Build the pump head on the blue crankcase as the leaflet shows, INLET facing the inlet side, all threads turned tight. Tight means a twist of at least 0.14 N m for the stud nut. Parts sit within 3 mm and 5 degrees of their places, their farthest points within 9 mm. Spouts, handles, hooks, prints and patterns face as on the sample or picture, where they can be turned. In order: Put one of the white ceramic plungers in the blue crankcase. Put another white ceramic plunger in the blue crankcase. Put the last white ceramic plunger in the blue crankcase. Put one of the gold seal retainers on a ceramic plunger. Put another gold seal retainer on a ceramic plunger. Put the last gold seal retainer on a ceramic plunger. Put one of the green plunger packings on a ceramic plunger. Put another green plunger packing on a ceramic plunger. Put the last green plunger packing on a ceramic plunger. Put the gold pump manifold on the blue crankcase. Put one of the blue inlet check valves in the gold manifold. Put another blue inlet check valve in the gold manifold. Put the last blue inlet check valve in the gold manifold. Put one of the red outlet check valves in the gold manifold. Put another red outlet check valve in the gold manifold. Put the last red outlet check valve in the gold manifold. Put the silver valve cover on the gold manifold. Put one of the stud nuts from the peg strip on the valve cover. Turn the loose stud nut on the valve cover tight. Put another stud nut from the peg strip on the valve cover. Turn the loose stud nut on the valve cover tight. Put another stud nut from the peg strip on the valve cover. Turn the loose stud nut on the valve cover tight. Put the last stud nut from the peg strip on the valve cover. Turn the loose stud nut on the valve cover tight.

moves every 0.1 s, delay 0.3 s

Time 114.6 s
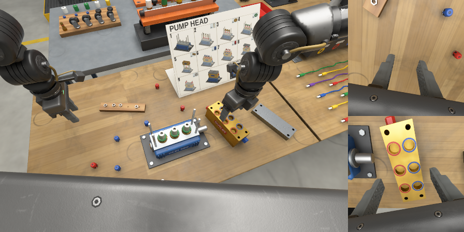C560 R550626321500600500583500556078e605528315 L413621317500600500535500406038e362528296 E503560

hold
R500499500
hold
hold
R500505500
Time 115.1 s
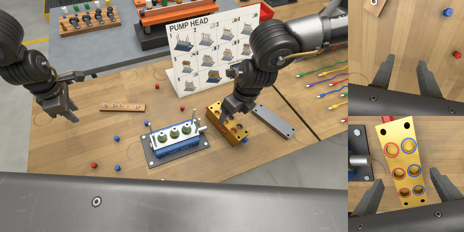C560 R551629321500600500583501555078e605532316 L413621317500600500535500406038e362528297 E503560

R500511500501500499500
R501521500e497513504
R501527500e497518504
R501528500e499521503
R501524500500499501500e498518502
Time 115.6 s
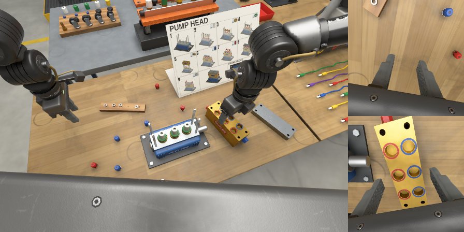C560 R551631321500600500583500555078e604534317 L413621317500600500535500406038e362528297 E503560

R500518499e498515501
R500513500
R500507500
hold
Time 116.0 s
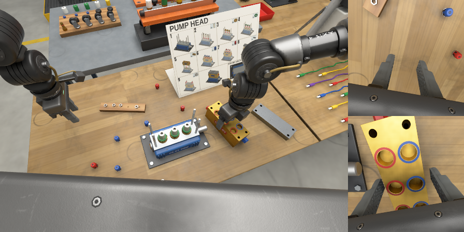C560 R551642321500600500583500555078e603542318 L413621317500600500535500406038e362528297 E503560

hold
R500500499500500500460
R500500499500500500460
R500500500500500500460
R500500500500500500460
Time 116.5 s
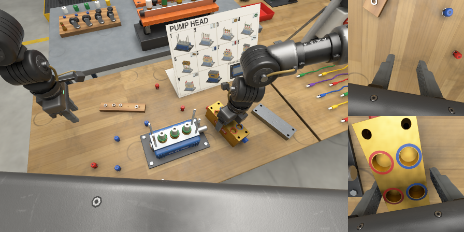C560 R551645321500600500583500556078e603544318 L413621317500600500535500406038e362528296 E503560

R500500501501500499460
R500500500500500500490
R500500501500500500490
R500500500501500499490
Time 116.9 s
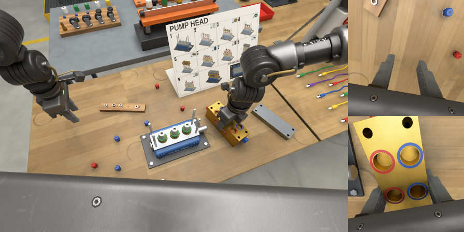C560 R551645321500600500583500556058e603544318 L413621317500600500535500406038e362528297 E503560

hold
R500500500500500500500
hold
hold
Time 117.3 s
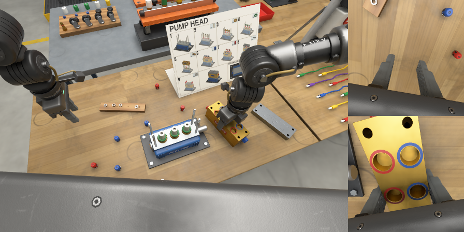C560 R551645321500600500583500556058e603544318 L413621317500600500535500406038e362528297 E503560

hold
hold
R500494500
R500486500
R500471500
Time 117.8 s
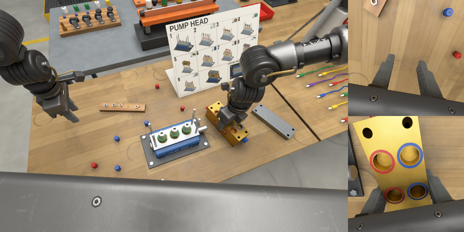C560 R551645321500600500583500556058e603544318 L413621317500600500535500406038e362528297 E503560

R499457500
R498445499501501500500
R496441498501503500500e502456491
R492442497501508500500e495457492
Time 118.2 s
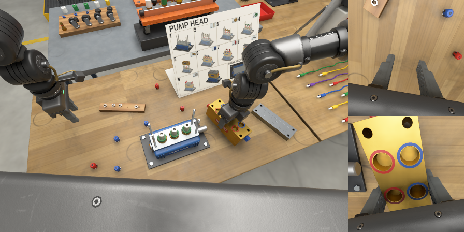C561 R551639321500600500583500556058e603541317 L413621317500600500535500406038e362528296 E503560

R488447496500512500500e491461493
R483452495500515500500e488463494
R482459494500517500500e486469495
R480466493500518500500e485474497
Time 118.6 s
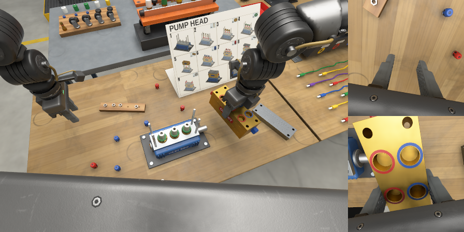C560 R549618320500600501587500549058e604526314 L413621317500600500535500406038e362528296 E503560

R480471493500519501500e484478497
R481476493500519501500e483483498
R480479494501519500500e483484499
R480481494501519500500e481486500
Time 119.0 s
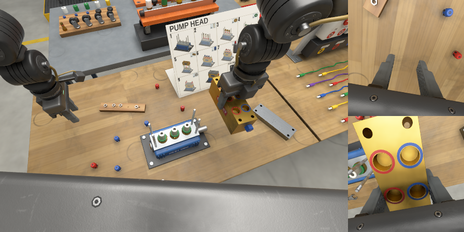C560 R542604318500600500597500526058e599514313 L413621317500600500535500406038e362528296 E503560

R480483493500519500500e482487500
R481485493500518500500e483489500
R481487493500518501500e483490499
R481488494500519501500e482491499
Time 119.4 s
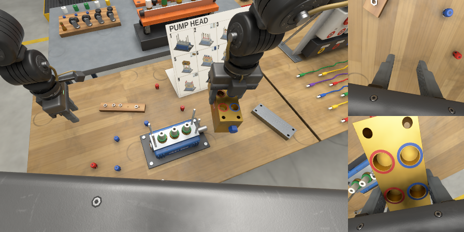C560 R534597315500600501600500498058e592508313 L413621317500600500535500406038e362528296 E503560

R480489493500519500500e481492501
R480490493500519500500e480493501
R480492493500518500500e481494501
R481493493500519501500e482495500
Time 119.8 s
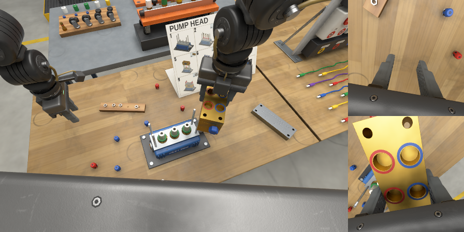C560 R526594313500600500596500471058e585504314 L413621317500600500535500406038e362528296 E503560

R481493493500519501500e481497500
R481494493500518500500e481497500
R481495493500518500500e480497500
R481497493500519500500e480499501
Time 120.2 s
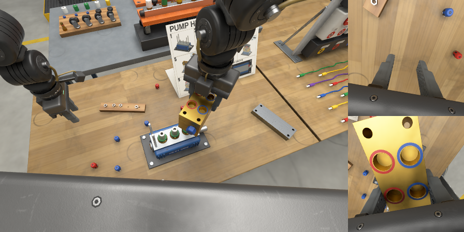C560 R518593311500600500584500446058e577503315 L413621317500600500535500406038e362528296 E503560

R481498493500519501500e480499500
R481500493500519501500e479501500
R481501494500519500500e479502501
R481503494500518500500e478505502
